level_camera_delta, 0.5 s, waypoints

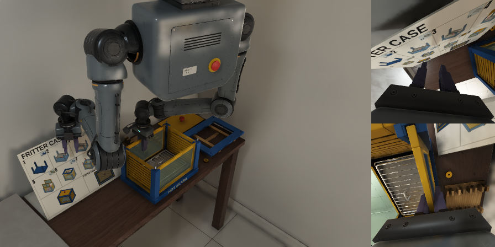R -126 1058 1320, 0 100 0, -76 0 65, 12. L -402 946 1138, 0 100 0, 97 0 25, 32. Base. Camera 1195, 4 57 82, 100 -7 0

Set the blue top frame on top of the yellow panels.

R500504500500500500514 L500500500 B500500500
